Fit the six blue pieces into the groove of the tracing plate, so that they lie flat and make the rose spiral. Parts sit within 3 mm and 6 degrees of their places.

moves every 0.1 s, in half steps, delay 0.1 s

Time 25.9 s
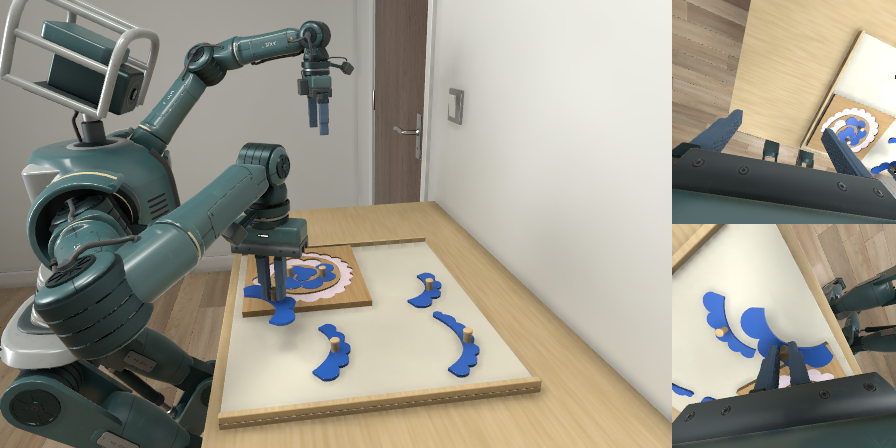C521 R473592420500600499400500508013e446554353 L488548539500600500526500403110e417508560

R497502609502424500500
R498502605502424500500
R499500605502424500500
R499502605502424500500
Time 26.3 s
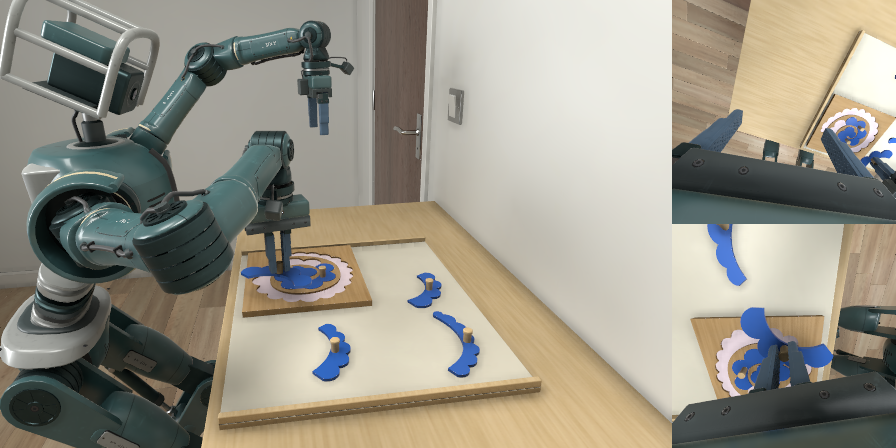C521 R473592443500600499412500453013e463548370 L488548539500600500526500403110e417508560

R497502607502428500500
R498504605502434500500e549484596
R497508594502446500500e538490588
R499516581502460498500
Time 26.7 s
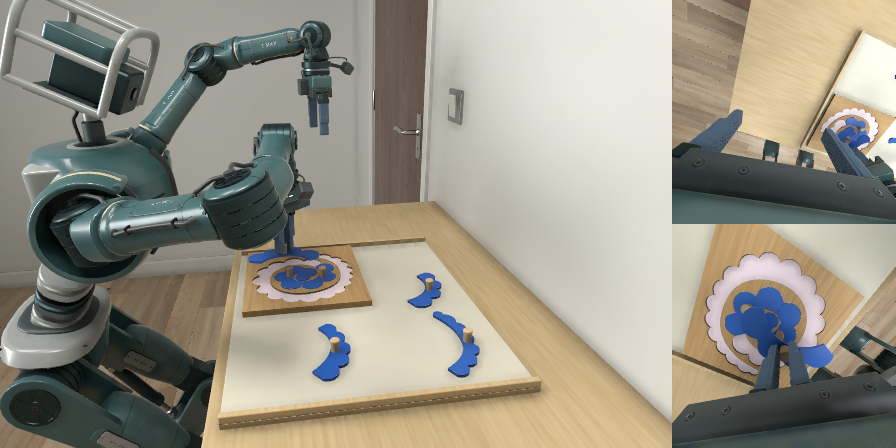C521 R472593465500600499444499417013e474545390 L488548539500600500526500403110e417508560

R500528561502472498500
R500536540500480500500
R499536520500488500500
R499530506
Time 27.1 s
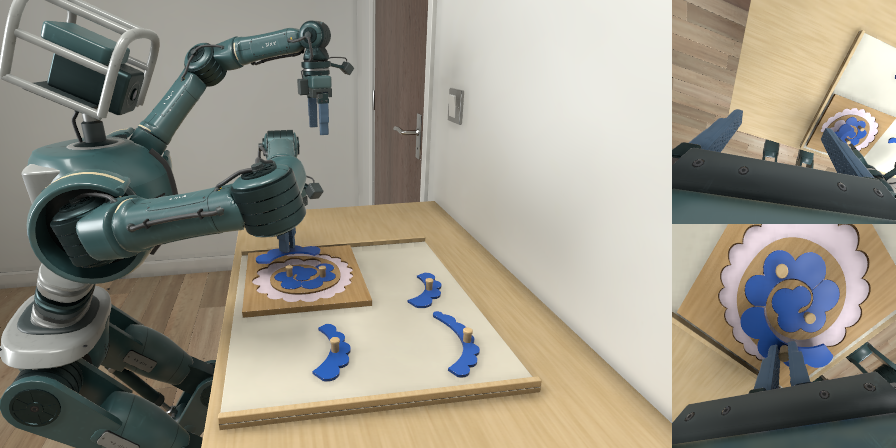C521 R472600475500600499459499409013e478548400 L488548539500600500526500403110e417508560

R500518500
hold
hold
hold
R498506498
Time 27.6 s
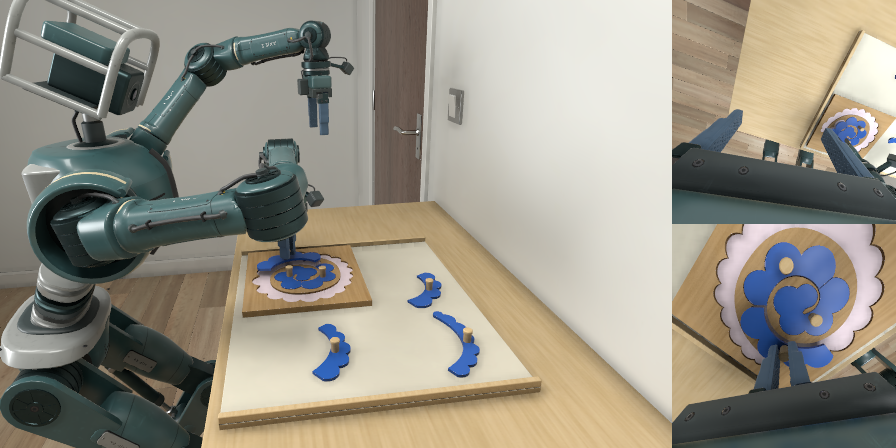C521 R472602475500600500459500409013e478549400 L488548539500600500526500403110e417508560

R498512498
R500512498
R500510500
R500510500
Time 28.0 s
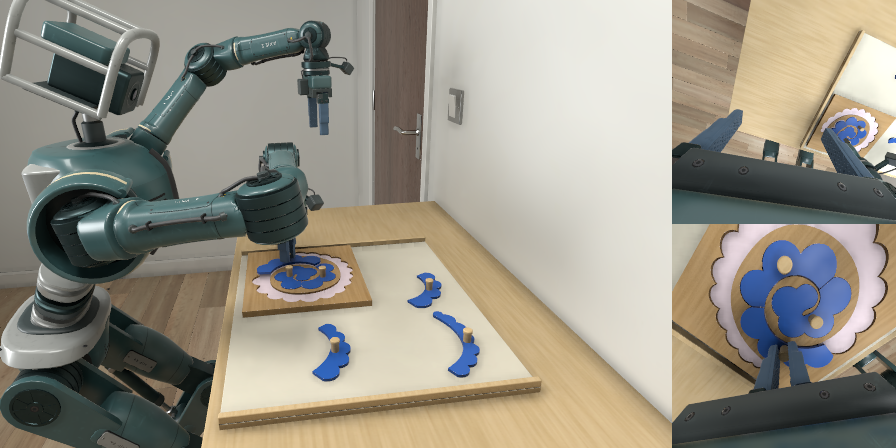C521 R472605475500600500459500409013e478551400 L488548539500600500526500403110e417508560

R500508500
R500504500
hold
hold
R500502500500500500519
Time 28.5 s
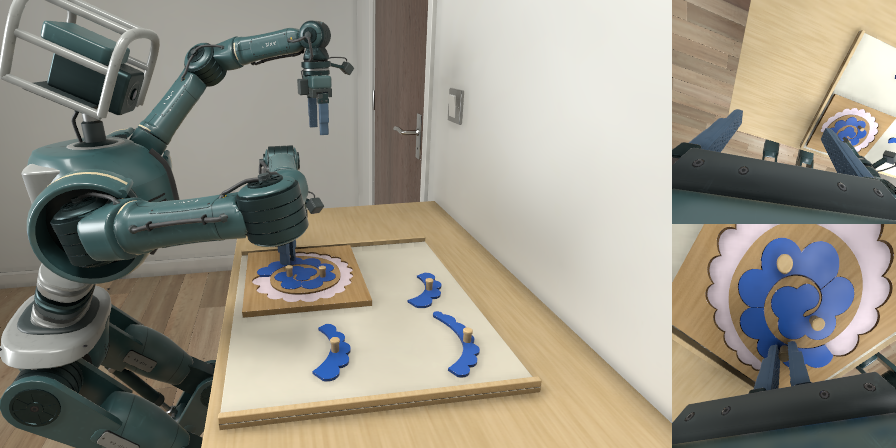C521 R472606475500600500459500409013e478551400 L488548539500600500526500403110e417508560

hold
hold
hold
hold
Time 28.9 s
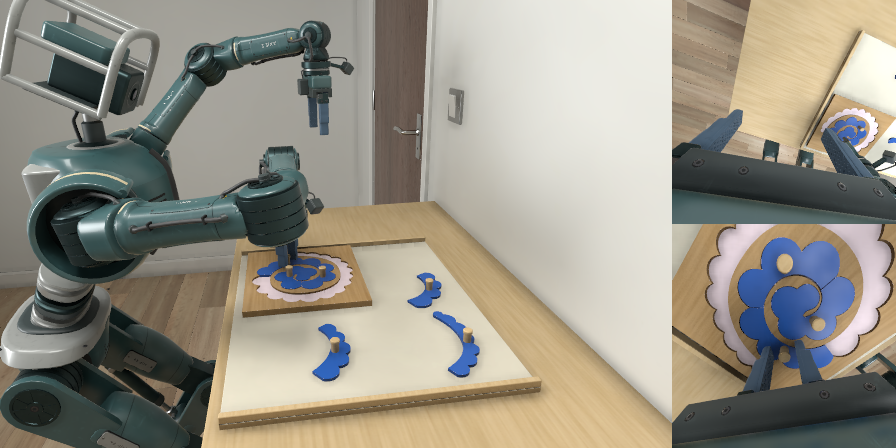C521 R472606475500600500459500409032e478551400 L488548539500600500526500403110e417508560

hold
R500486500
R502464500
R521452493500502500500
R553456479498506500500
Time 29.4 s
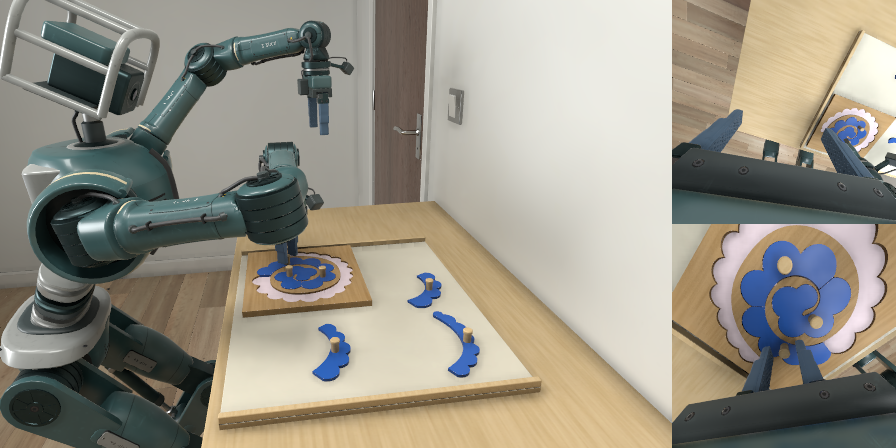C521 R473601475500600500459500409032e477549399 L488548539500600500526500403110e417508560

R585470467500510500500
R607484460500512500500e492498473
R617496456500516500500
R621500454500520498500
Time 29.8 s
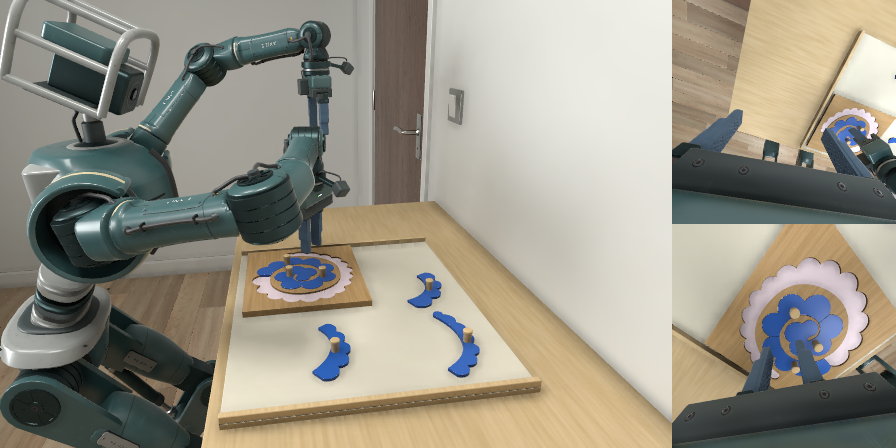C521 R491595468500600500452500412032e476548394 L488548539500600500526500403110e417508560

R619502454498520498500
R619502454498520498500
R613502457500518500500
R607504460500516500500
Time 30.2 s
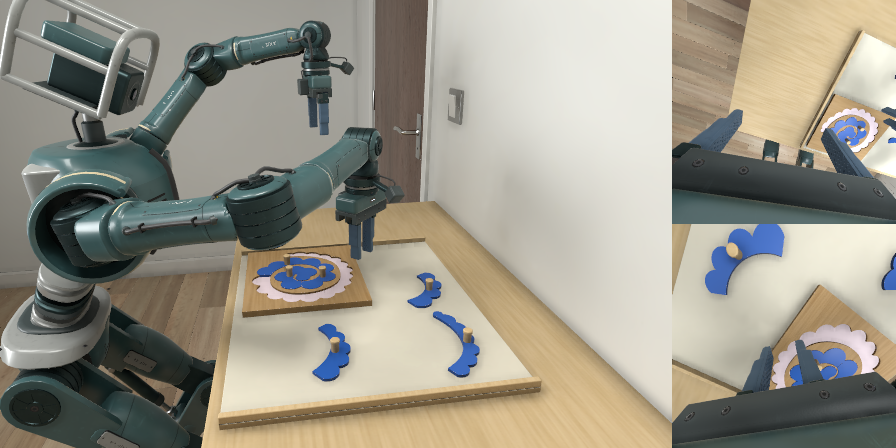C521 R514595459500600500441500420032e476550395 L488548539500600500526500403110e417508560

R596504463498514498500
R583506469498510498500
R568512475498506498500
R553520481500504498500
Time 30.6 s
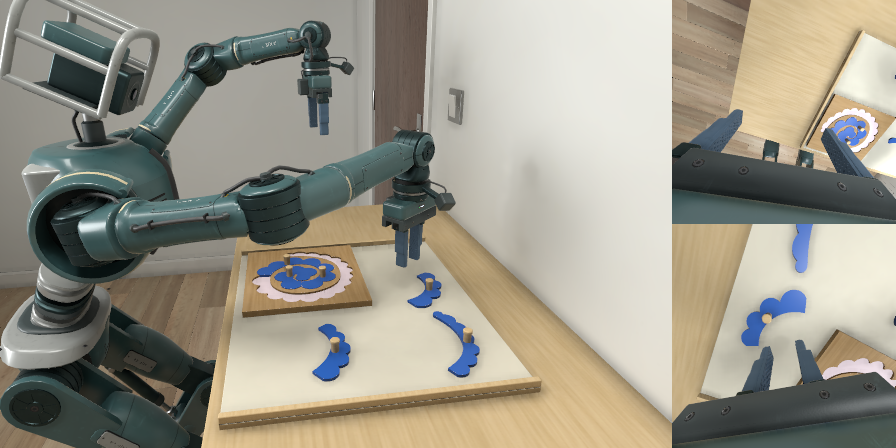C521 R536596450499600500432500426032e479552404 L488548539500600500526500403110e417508560

R536520489500504498500
hold
hold
R500500500
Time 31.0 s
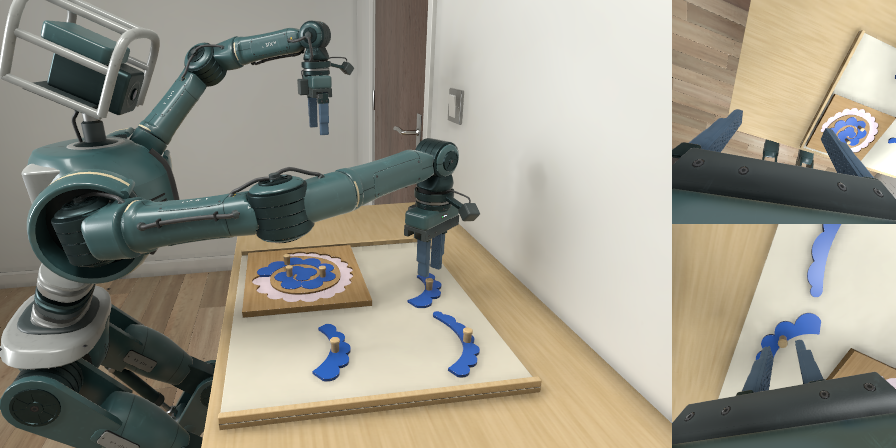C521 R542599448500600500431500428032e480553408 L488548539500600500526500403110e417508560

hold
R500512500
R500530502
R502540502
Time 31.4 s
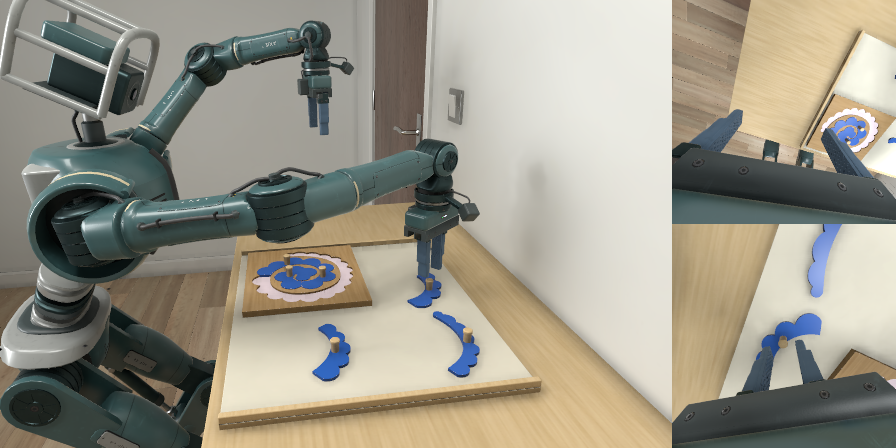C521 R542600448500600500431500428032e480554407 L488548539500600500526500403110e417508560

R502536500
R500524500
R498510500
R500502502
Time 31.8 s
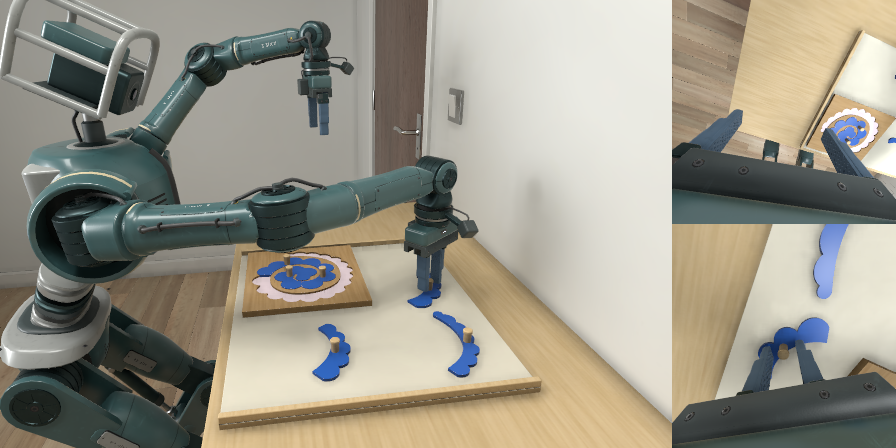C521 R543607448500600500431500428032e480557407 L488548539500600500526500403110e417508560

hold
hold
R500500500500500500468
hold
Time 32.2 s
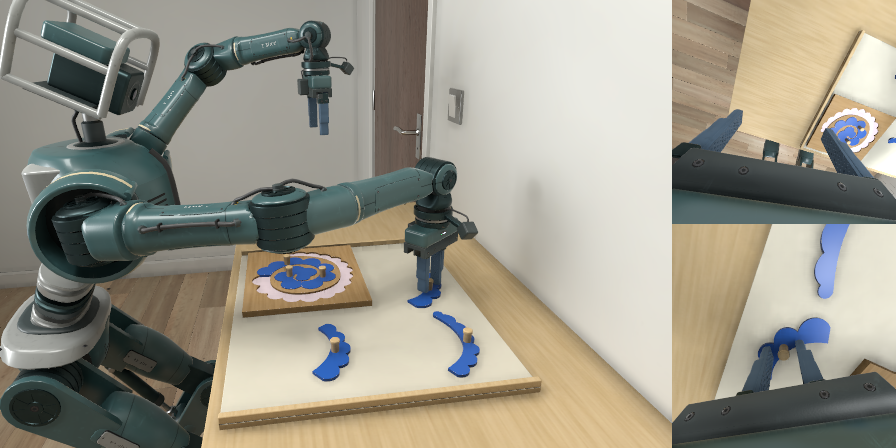C521 R543607449500600500431500428032e480557407 L488548539500600500526500403110e417508560

hold
hold
hold
hold
